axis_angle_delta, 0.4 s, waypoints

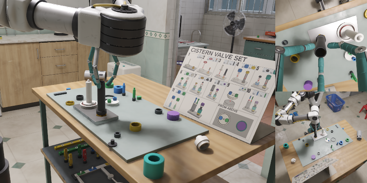R 369 -242 953, 0 -1 -100, 81 58 -1, 37, tips 0 -24 199, 22 12 199, -22 12 199. Base. Camera -204 -1025 1240, 66 68 -31, 72 -69 3

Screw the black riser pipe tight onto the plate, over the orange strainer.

position: 0.0 0.0 0.0; rotation: 0.56 0.31 0.77 0.2; gripper: 3.4; thumb: 0.0 0.2 0.0; index: -0.2 -0.1 0.0; middle: 0.2 -0.1 0.0
base: 0.0 0.0 0.0
